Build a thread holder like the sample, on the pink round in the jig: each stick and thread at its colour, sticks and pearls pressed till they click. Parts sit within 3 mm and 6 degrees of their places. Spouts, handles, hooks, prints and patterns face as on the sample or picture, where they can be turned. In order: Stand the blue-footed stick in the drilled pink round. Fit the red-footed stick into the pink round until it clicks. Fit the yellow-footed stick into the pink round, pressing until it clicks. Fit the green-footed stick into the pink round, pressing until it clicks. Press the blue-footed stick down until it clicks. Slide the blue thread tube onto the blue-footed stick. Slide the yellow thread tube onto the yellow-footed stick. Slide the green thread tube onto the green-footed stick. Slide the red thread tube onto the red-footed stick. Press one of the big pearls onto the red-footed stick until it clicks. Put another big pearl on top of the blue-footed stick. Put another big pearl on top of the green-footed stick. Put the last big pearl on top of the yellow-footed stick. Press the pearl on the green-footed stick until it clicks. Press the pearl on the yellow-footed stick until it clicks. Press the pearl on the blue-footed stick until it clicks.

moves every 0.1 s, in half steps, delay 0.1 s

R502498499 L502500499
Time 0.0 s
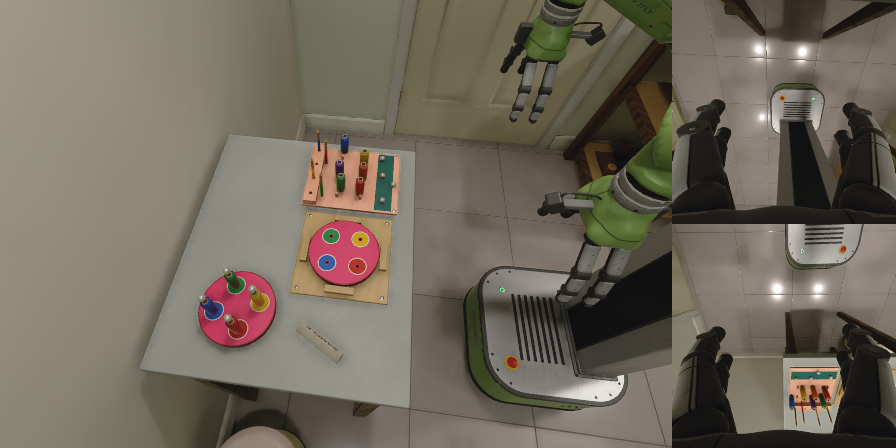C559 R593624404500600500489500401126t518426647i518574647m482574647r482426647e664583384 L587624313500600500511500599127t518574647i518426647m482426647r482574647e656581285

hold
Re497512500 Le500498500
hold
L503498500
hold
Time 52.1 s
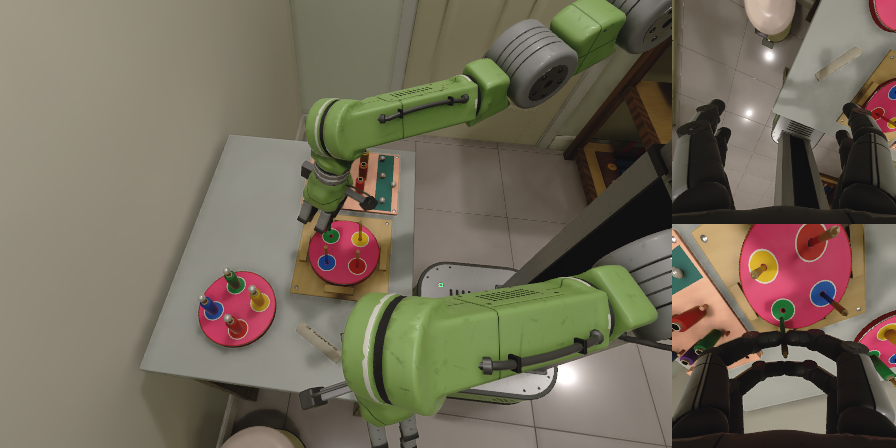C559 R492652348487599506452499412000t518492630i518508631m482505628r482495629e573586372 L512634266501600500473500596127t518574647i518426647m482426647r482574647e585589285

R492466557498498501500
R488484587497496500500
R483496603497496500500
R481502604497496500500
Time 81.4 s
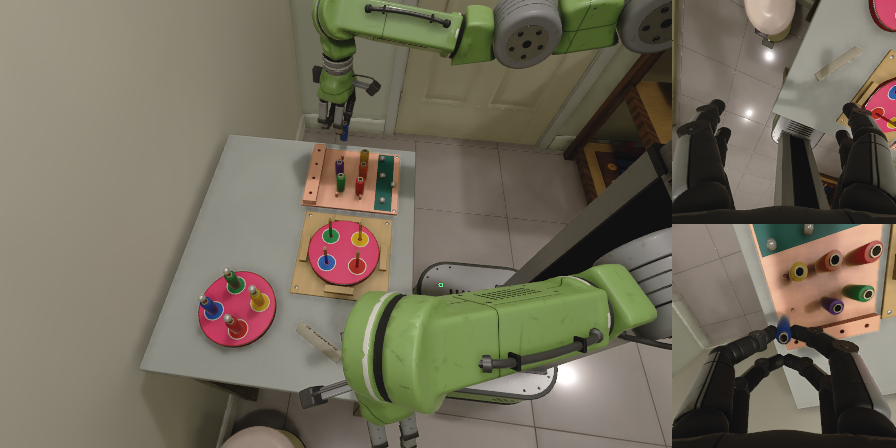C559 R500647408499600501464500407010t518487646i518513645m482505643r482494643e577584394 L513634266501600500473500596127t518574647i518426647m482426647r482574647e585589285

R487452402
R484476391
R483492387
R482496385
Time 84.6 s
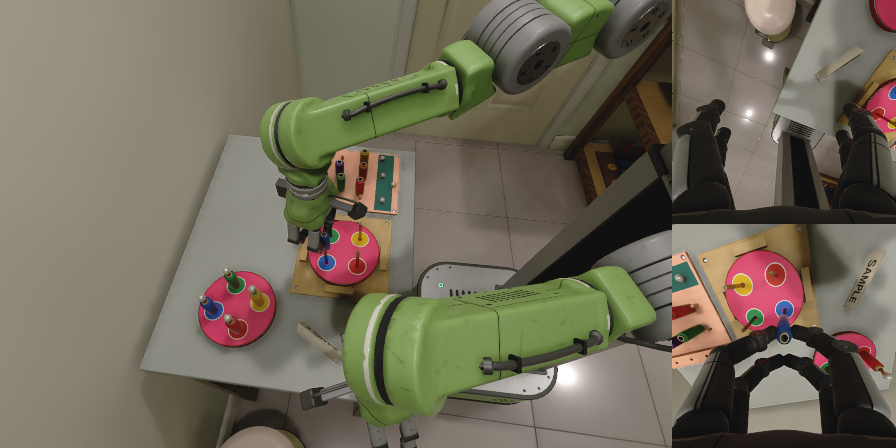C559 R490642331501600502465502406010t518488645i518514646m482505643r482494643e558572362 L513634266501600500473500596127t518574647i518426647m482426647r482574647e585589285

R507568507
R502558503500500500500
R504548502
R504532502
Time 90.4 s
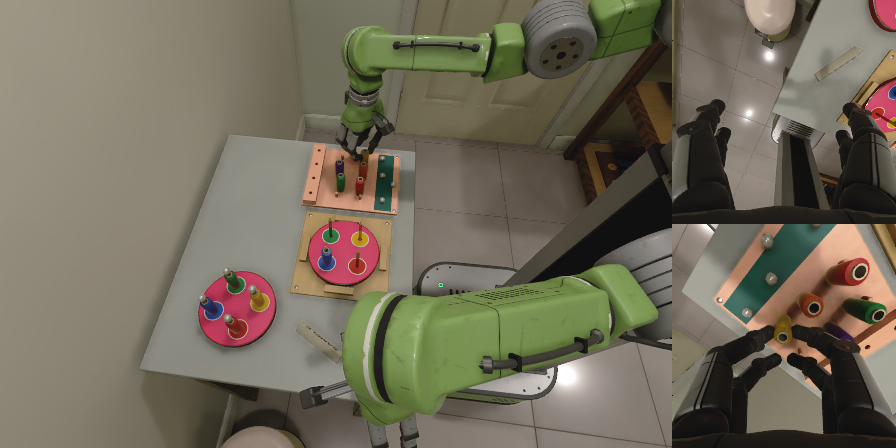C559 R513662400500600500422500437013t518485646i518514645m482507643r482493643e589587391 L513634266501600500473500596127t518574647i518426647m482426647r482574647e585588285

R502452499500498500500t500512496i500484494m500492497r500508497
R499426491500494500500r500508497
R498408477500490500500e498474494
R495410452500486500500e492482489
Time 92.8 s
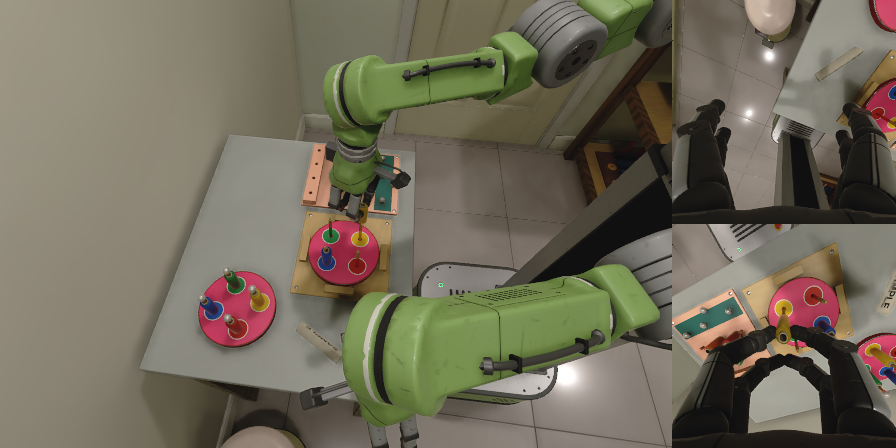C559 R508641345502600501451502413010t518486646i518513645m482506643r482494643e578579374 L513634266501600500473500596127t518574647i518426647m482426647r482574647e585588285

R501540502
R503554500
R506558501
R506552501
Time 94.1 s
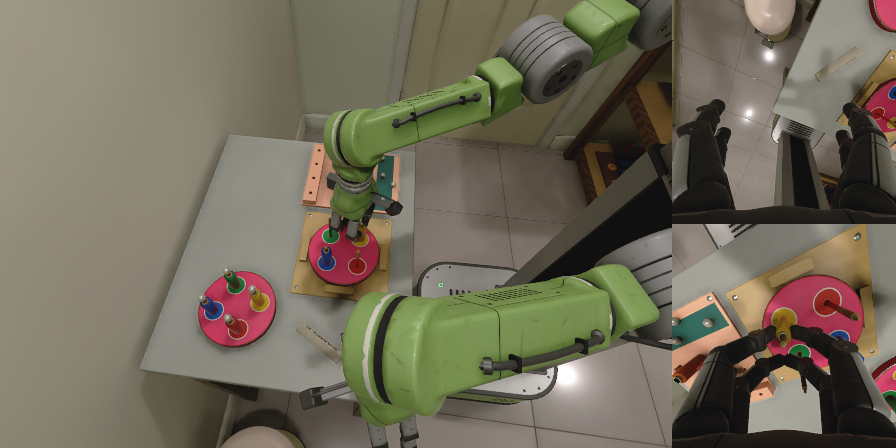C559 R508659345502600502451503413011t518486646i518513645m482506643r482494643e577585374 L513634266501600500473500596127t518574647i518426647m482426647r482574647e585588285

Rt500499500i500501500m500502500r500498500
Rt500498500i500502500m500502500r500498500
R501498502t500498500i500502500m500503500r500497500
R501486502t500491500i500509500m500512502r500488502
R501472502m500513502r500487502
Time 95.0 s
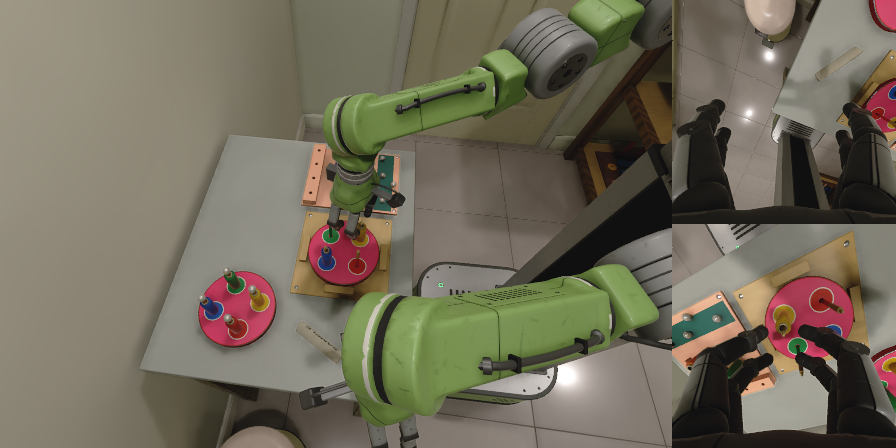C559 R508651345502600502451503413032t518476646i518524646m482522646r482478646e578583374 L513634266501600500473500596127t518574647i518426647m482426647r482574647e585588285

R499426506500476500500
R499426508500470500500
R494426516500466500500
R490430527500464500500
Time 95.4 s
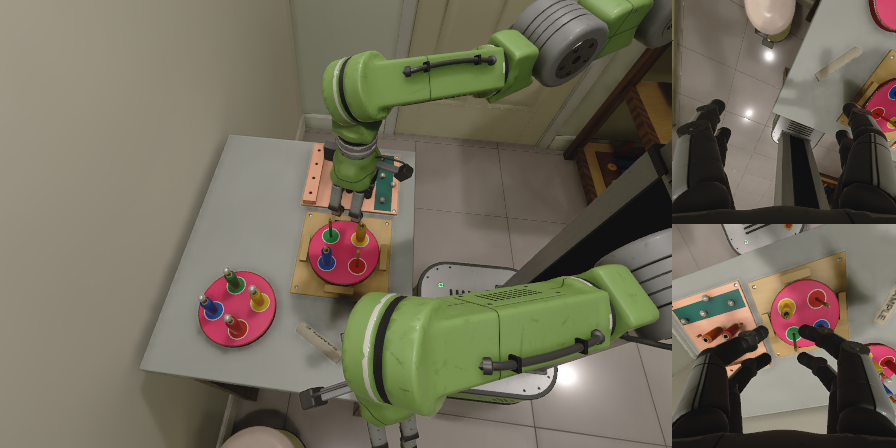C559 R508636346501600502466502406032t518476646i518524646m482524646r482476646e578577374 L513634266501600500473500596127t518574647i518426647m482426647r482574647e585588285

R486444542500464500500
R485464555500462500500
R482488564500462500500
R481508567500460500500
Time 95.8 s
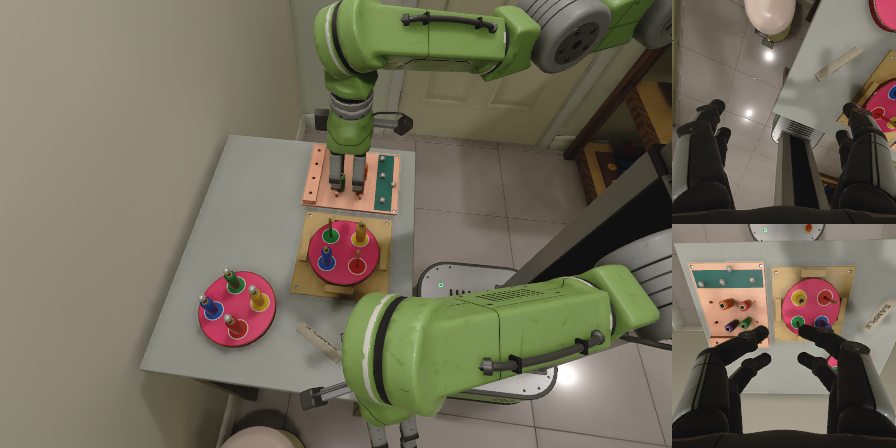C559 R504625354500600502493502400032t518476646i518524646m482524646r482476646e577574377 L513634266501600500473500596127t518574647i518426647m482426647r482574647e585588285

R482524564498460501500
R486538559498460501500
R488548553500462500500
R491556543501462502500
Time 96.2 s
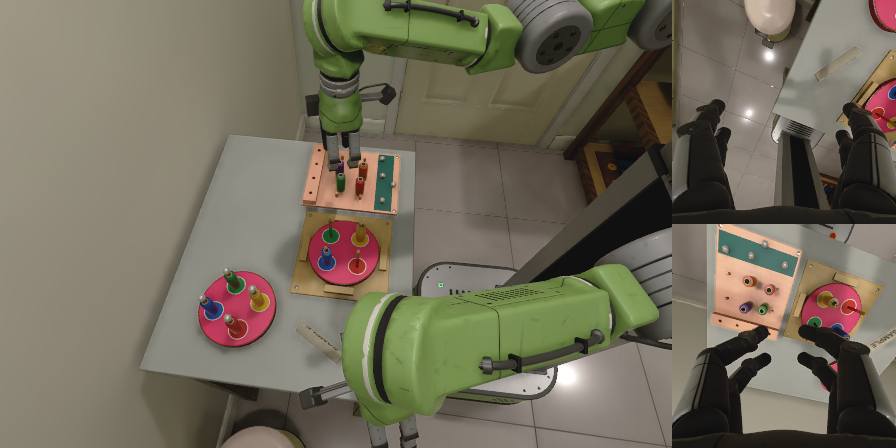C559 R500629368500600500522500402032t518476646i518524646m482524646r482476646e576578381 L513634266501600500473500596127t518574647i518426647m482426647r482574647e585588285

R493562532501462502500
R496568522500462500500
R500566514498464501500
R502558506500466503500
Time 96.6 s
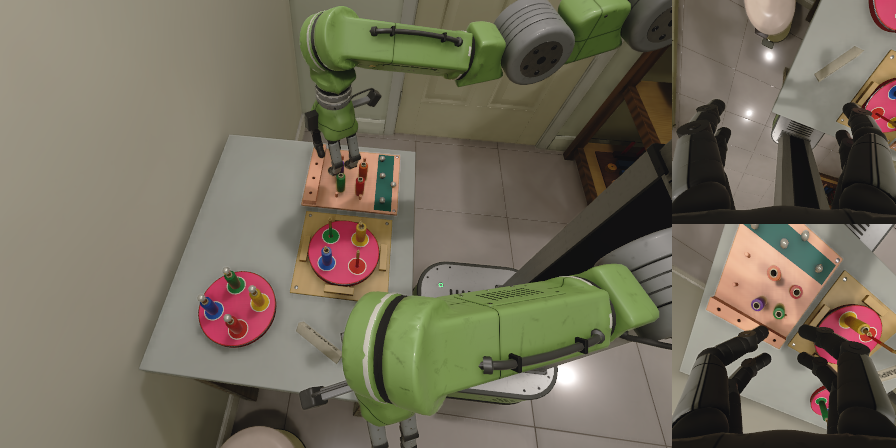C559 R498643375500600500548500412032t518476646i518524646m482524646r482476646e575585384 L513634266501600500473500596127t518574647i518426647m482426647r482574647e585588285

R506544501501468502500
R504528499500472500500
R503512498498484501500
hold
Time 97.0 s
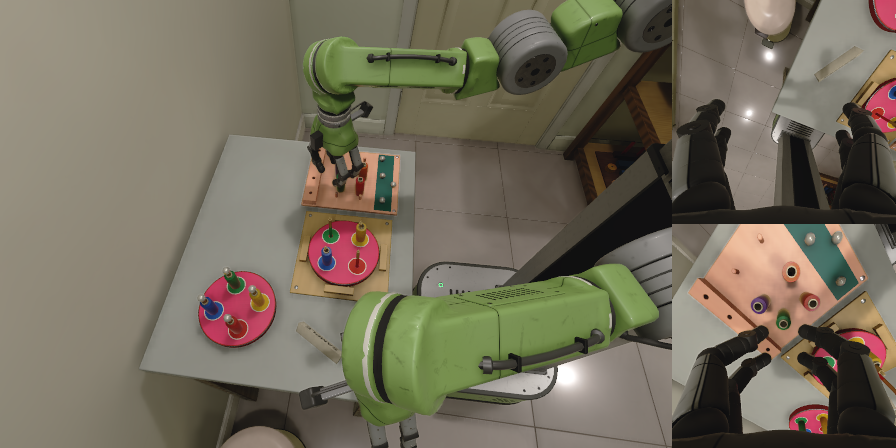C559 R498653376500600500567500426032t518476646i518524646m482524646r482476646e575590384 L513634266501600500473500596127t518574647i518426647m482426647r482574647e585588285

R503500500
hold
R501502502
R501516502
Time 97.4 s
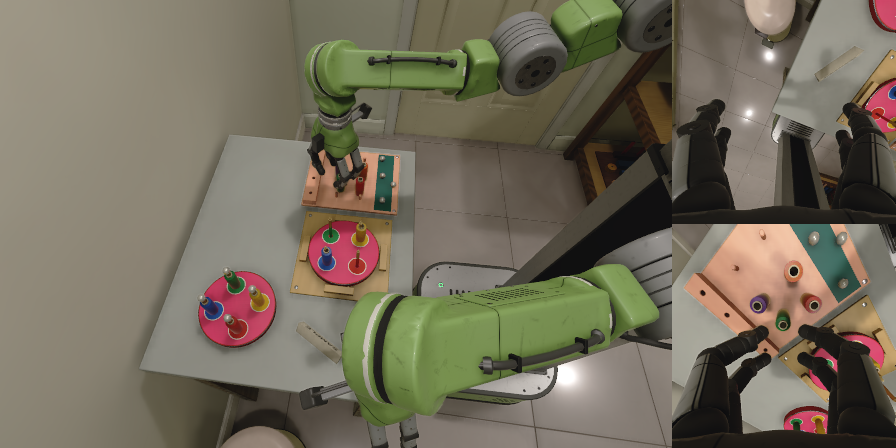C559 R499654375500600500569500428032t518476646i518524646m482524646r482476646e576590384 L513634266501600500473500596127t518574647i518426647m482426647r482574647e585588285

R503532500502498499500
R503540500
R503536500
R503520500
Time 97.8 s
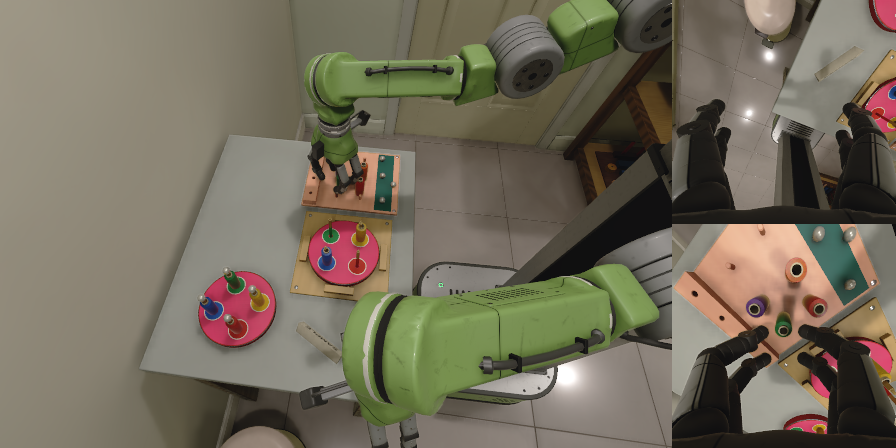C559 R499659375500600500570500428032t518476646i518524646m482524646r482476646e575592384 L513634266501600500473500596127t518574647i518426647m482426647r482574647e585588285

hold
hold
hold
Rt500502500i500498500m500498500r500502500
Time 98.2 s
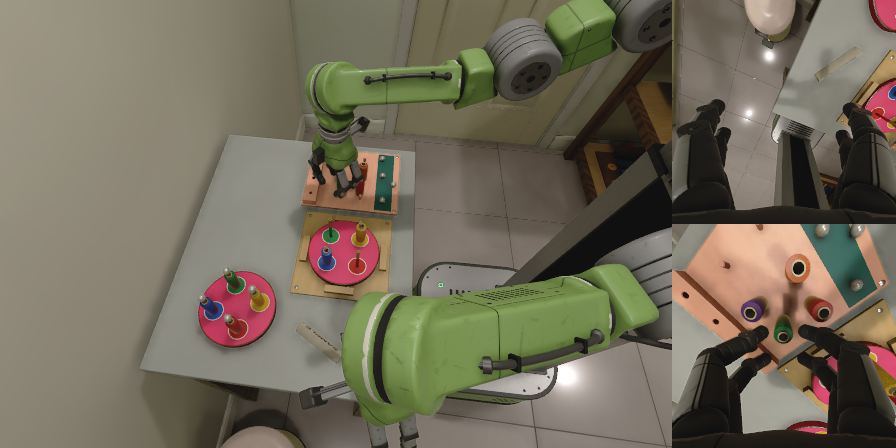C559 R499662375500600500570500428032t518476646i518524646m482524646r482476646e575593384 L513634266501600500473500596127t518574647i518426647m482426647r482574647e585588285

Rt500507500i500493500m500492500r500508500
Rt500511500i500489500m500489500r500511500
R503500500t500511500i500489500m500489500r500511500
Rt500502499i500497499m500496499r500504499
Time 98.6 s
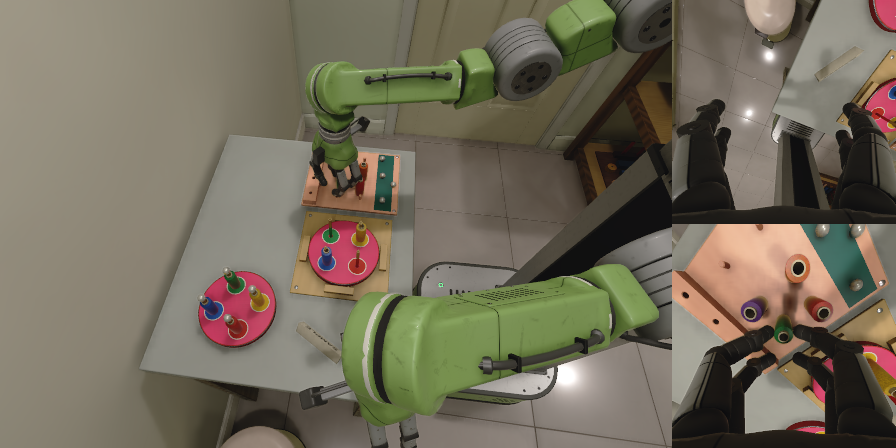C559 R499662375500600500570500428016t518485647i518517647m482514646r482485646e575593384 L513634266501600500473500596127t518574647i518426647m482426647r482574647e585588285

Rt500505497i500491496m500493496r500508496
Rt500509495i500484493m500488494r500512494
R501496502t500511495m500488494r500513494
R501478502t500512496i500484494m500490496
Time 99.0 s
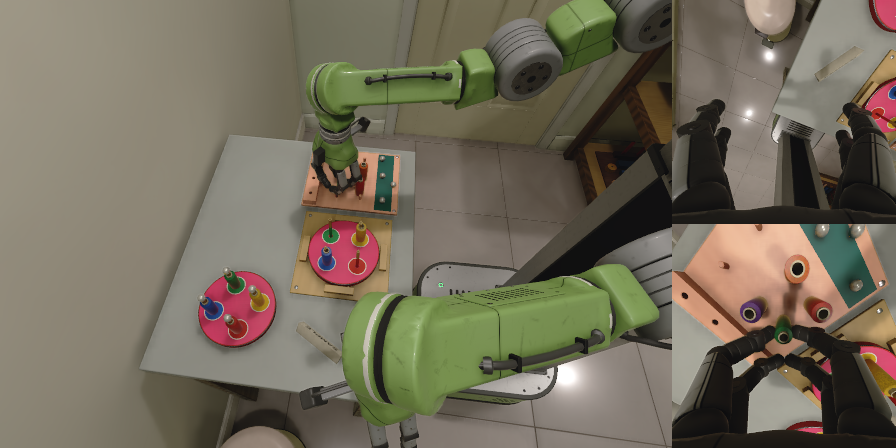C559 R499662375500600500570500428013t518485645i518514645m482507643r482494643e575593384 L513634266501600500473500596127t518574647i518426647m482426647r482574647e585588285

R502458499500502500500m500492497
R500436493500508500500r500508497
R496424481500516500500e490478493
R488422462500524500500
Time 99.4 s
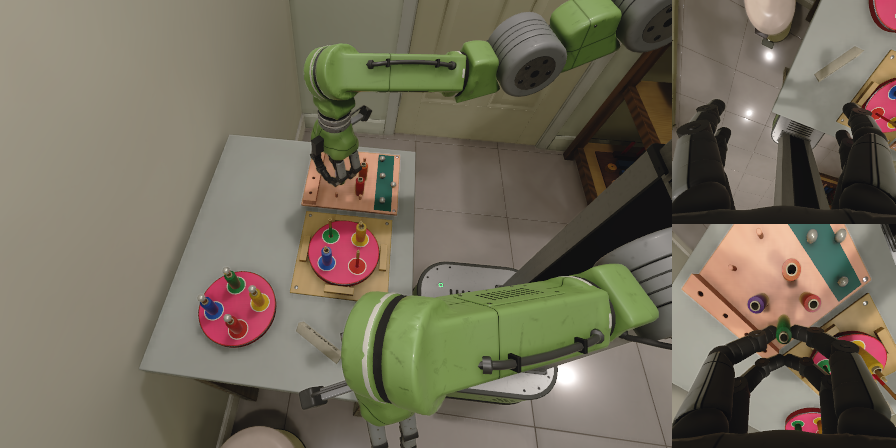C559 R498650374500600500565500424010t518487646i518514645m482506643r482494643e575589383 L513634266501600500473500596127t518574647i518426647m482426647r482574647e585588285

R480432441500532500500
R477450423499536498500
R474466415499538498500
R477476416500540500500
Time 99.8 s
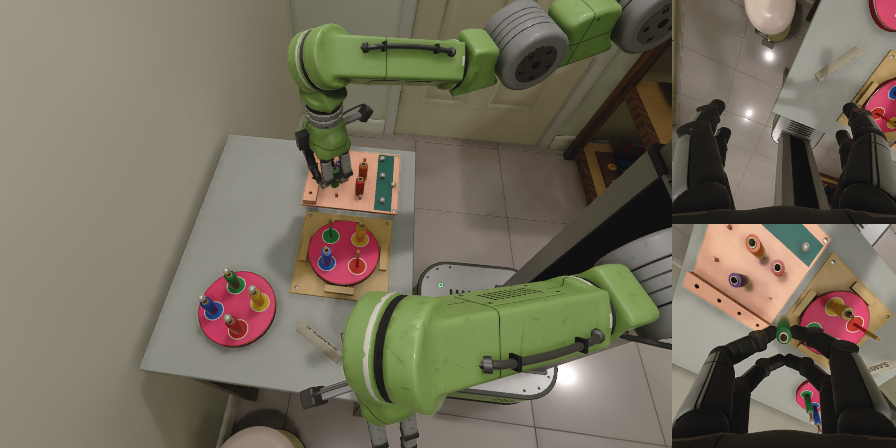C559 R494640361500600500547500412010t518487646i518513645m482506643r482494643e570583379 L513634266501600500473500596127t518574647i518426647m482426647r482574647e585588285

R478484420500538500500
R483488438498536501500
R491492460498530501500
R497496482498518501500
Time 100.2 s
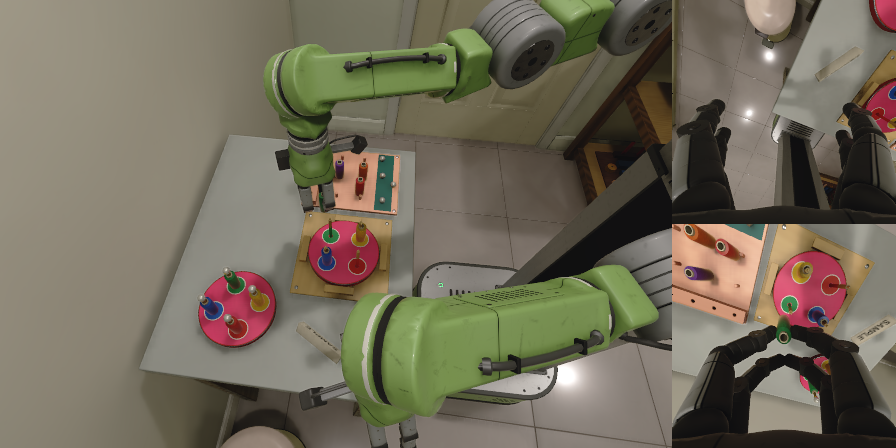C559 R489637345500600501519500402010t518487646i518513645m482506643r482494643e562576370 L512634266501600500473500596127t518574647i518426647m482426647r482574647e585588285

hold
hold
hold
hold
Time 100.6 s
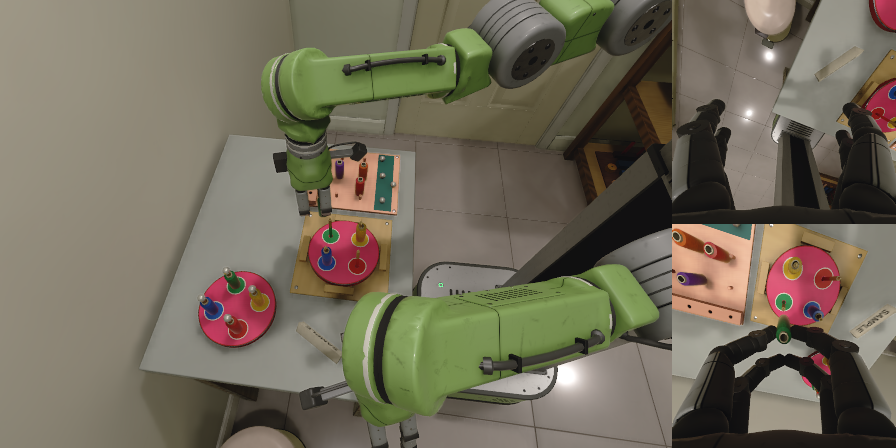C559 R489637344500600500517500401010t518487646i518513645m482506643r482494643e562575370 L513634266501600500473500596127t518574647i518426647m482426647r482574647e585588285

R512506504
R522514504
R521520505502500499500
R510522503
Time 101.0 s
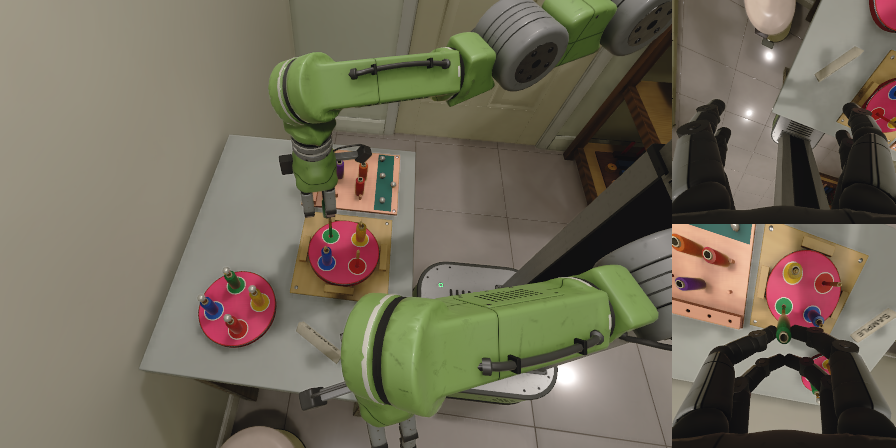C559 R491639344500600500517500401010t518487646i518513645m482506643r482494643e564577371 L512634266501600500473500596127t518574647i518426647m482426647r482574647e585588285

R501524502502500499500
R501526502502500499500
R501540502
R503554500
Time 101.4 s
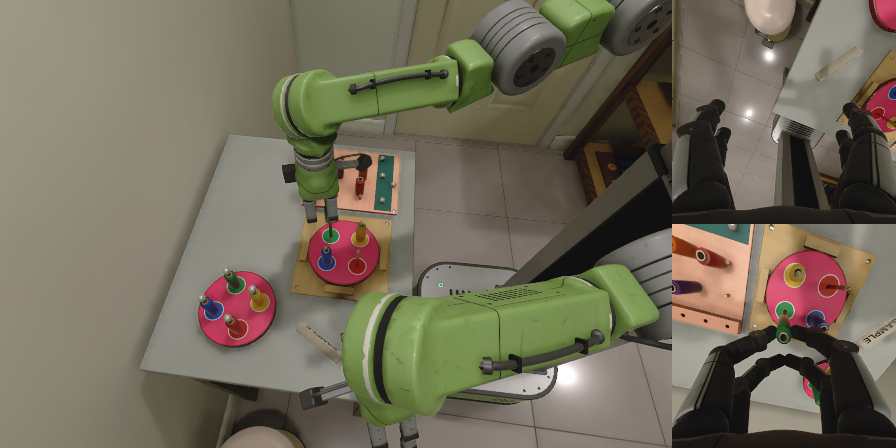C559 R492645345501600502517501401010t518487646i518513645m482506643r482494643e564579370 L512634266501600500473500596127t518574647i518426647m482426647r482574647e585588285

R503558500
R504554502
R503540500
R501524502
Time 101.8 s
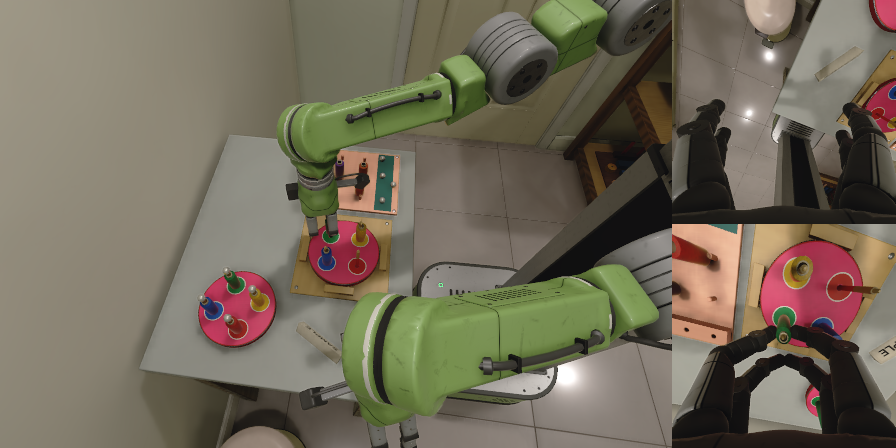C559 R492657345502600502517501401010t518487646i518513645m482506643r482494643e563583370 L513634266501600500473500596127t518574647i518426647m482426647r482574647e585588285

R503512500
hold
hold
Rt500508497i500489496m500494497r500506497
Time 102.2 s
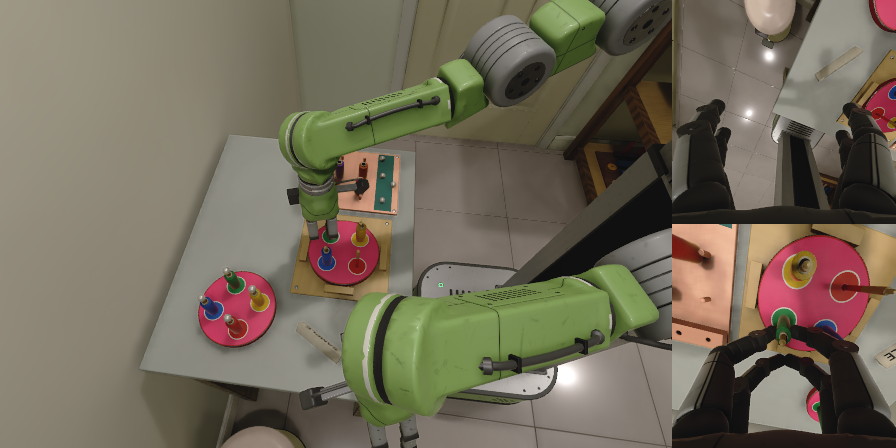C559 R492659344501600502517501401010t518487646i518513645m482506643r482494643e563583370 L513634266501600500473500596127t518574647i518426647m482426647r482574647e585588285

R501498502500502500500t500503499i500496499m500498499r500502499
Rt500499500i500501500m500501500r500499500
Rt500499500i500501500m500501500r500499500
Rt500498500i500501500m500502500r500498500
R502496503t500498500i500502500m500502500r500498500
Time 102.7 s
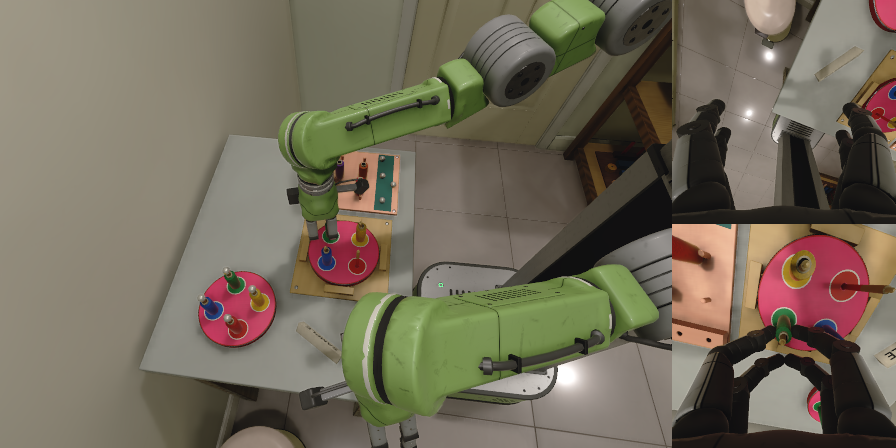C559 R492659344501600502516501401015t518485646i518516646m482508643r482492643e562583370 L513634266501600500473500596127t518574647i518426647m482426647r482574647e585588285

R502480503t500494500i500506500m500508501r500492501
R504458502500498500500t500492500i500509500m500512502r500487502
R505440504500496500500i500507501m500512503r500487503
R510432515500494500500m500509502r500491502
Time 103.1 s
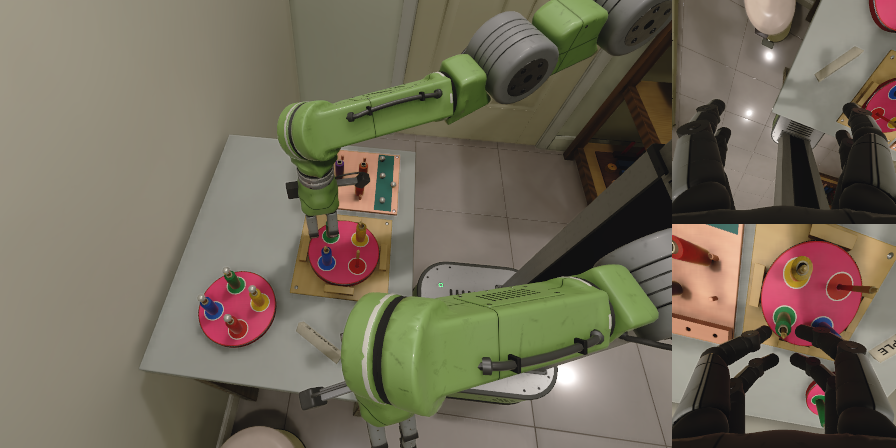C559 R492653345501600502517501401028t518478646i518522646m482516644r482483645e563582370 L512634266501600500473500596127t518574647i518426647m482426647r482574647e585588285

R525444541498488501500m500506501r500495501
R540466567498482501500m500503501r500497501
R550496585499476498500
R553518588499474498500
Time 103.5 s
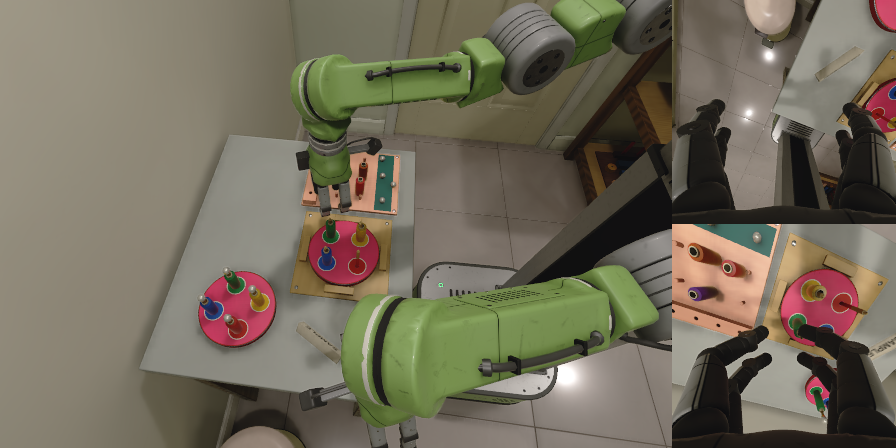C559 R499644357500600501529501404032t518476646i518524647m482524647r482476647e573583377 L513634266501600500473500596127t518574647i518426647m482426647r482574647e585588285

R549532583500474500500
R545536574500474500500
R533536553500476500500
R522530531500480500500
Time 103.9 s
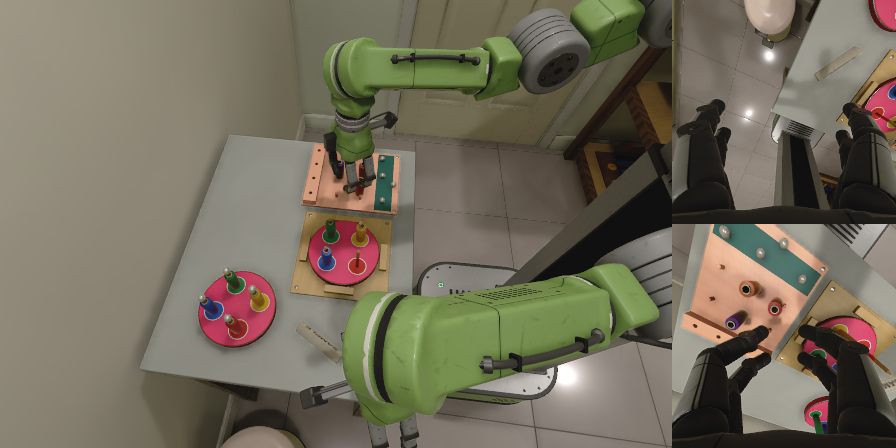C559 R508651372500600500547500412032t518476646i518524647m482524647r482476647e584590384 L513634266501600500473500596127t518574647i518426647m482426647r482574647e585588285

R509518513500488500500
R505506504
hold
hold
R503518500
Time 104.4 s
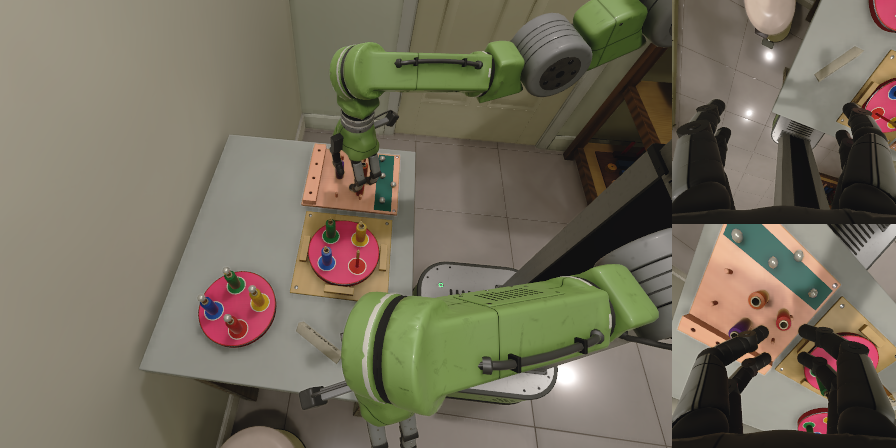C559 R509653373500600500551500414032t518476646i518524647m482524647r482476647e585591384 L512634266501600500473500596127t518574647i518426647m482426647r482574647e585588285

R503536500
R503542500
R502534499
R502520499501500502500
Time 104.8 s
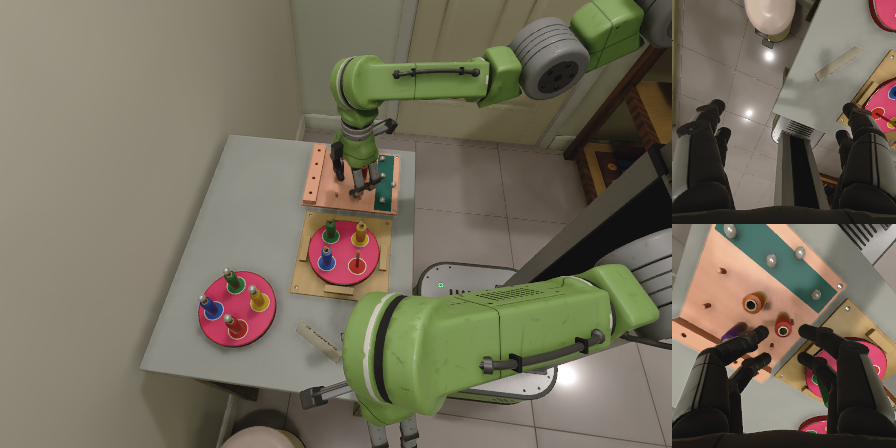C559 R509660373500600500551500414032t518476646i518524647m482524647r482476647e585593384 L513634266501600500473500596127t518574647i518426647m482426647r482574647e585588285

R503506500
hold
hold
Rt500502501i500497500m500497500r500503500
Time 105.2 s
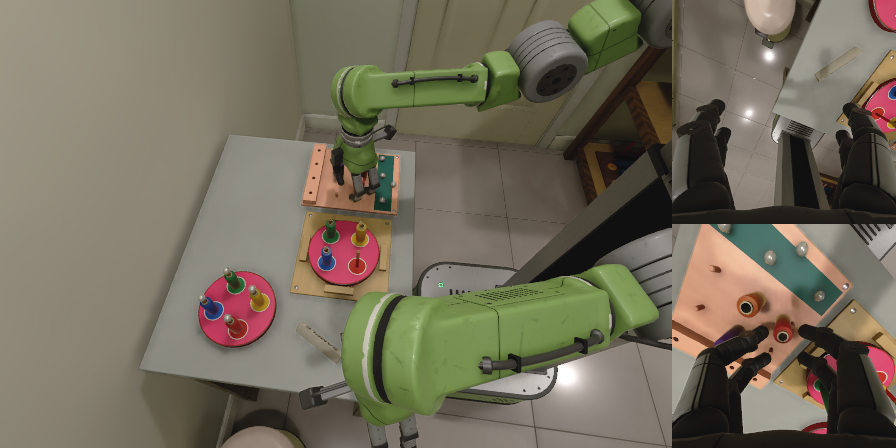C559 R509662373500600500551500414032t518476646i518524647m482524647r482476647e585594384 L513634266501600500473500596127t518574647i518426647m482426647r482574647e585588285

Rt500507501i500491500m500491500r500509500
R504500502t500511500i500488500m500488500r500513500
Rt500502499i500497499m500497499r500503499
Rt500506498i500491497m500491497r500509497
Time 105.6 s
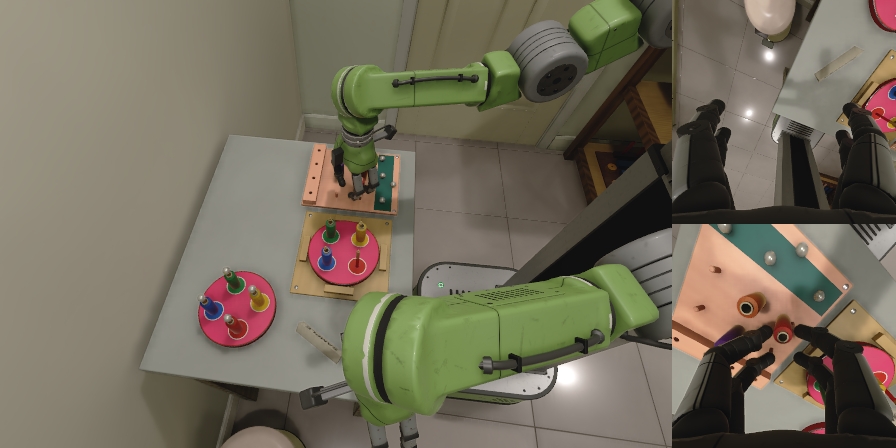C559 R509662373500600500551500414019t518482647i518517647m482517647r482483647e586594384 L513634266501600500473500596127t518574647i518426647m482426647r482574647e585588285

Rt500510496i500485494m500487494r500513494
Rt500514495i500482493m500483493r500517493
R500494500
R500476500t500513495i500483493
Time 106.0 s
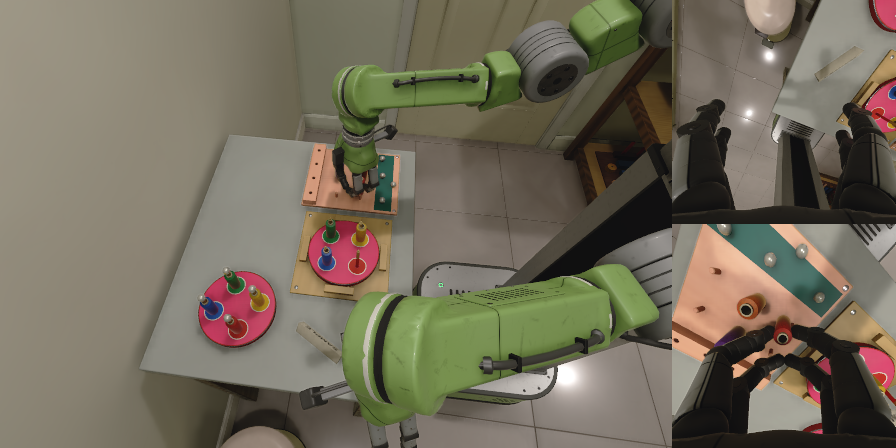C559 R509662374500600500551500414014t518484646i518515646m482506643r482494643e586594384 L513634266501600500473500596127t518574647i518426647m482426647r482574647e585588285

R502454499
R500430493500504500500
R498414484500510500500e488476494 Le497498500
R497412461499516498500e481472487
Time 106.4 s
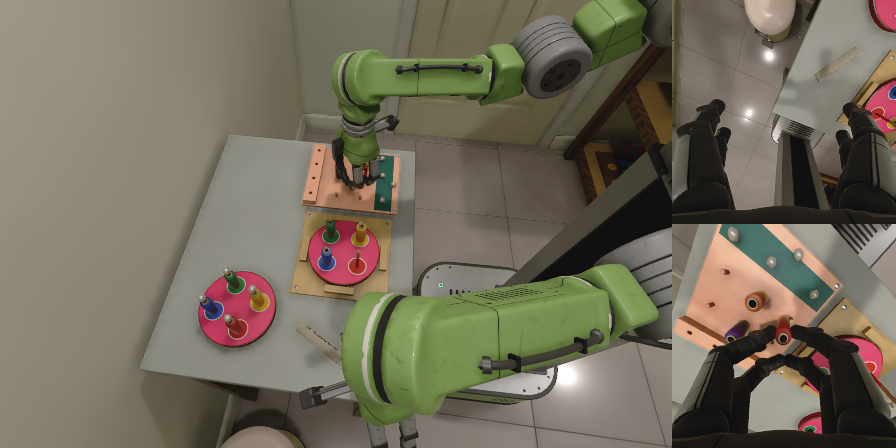C559 R509651372499600500550501413011t518486646i518514646m482506643r482494643e585590384 L513634266501600500473500596127t518574647i518426647m482426647r482574647e585588285

R492422437499520498500
R489446415502522499500
R488470403502524499500
R489486398500524500500
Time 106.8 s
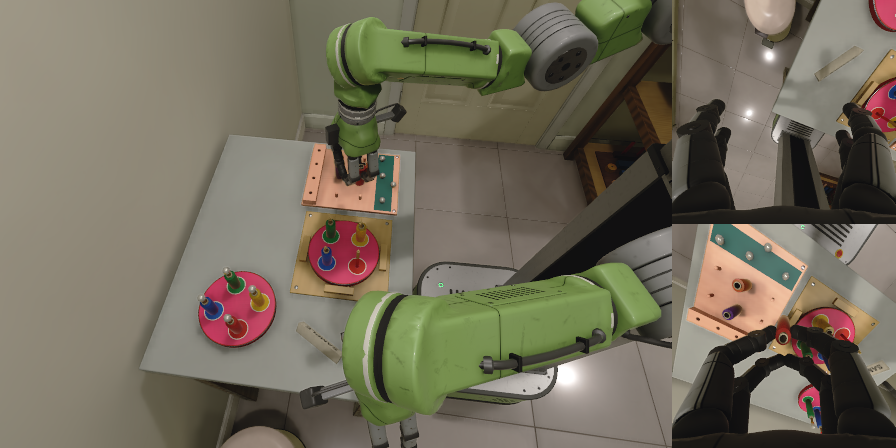C559 R507637358500600501536501407011t518486646i518514646m482506643r482494643e580583378 L513634266501600500473500596127t518574647i518426647m482426647r482574647e585588285

R489496398497522500500
R490500399497522500500
R491500408498522501500
R493500429498520501500
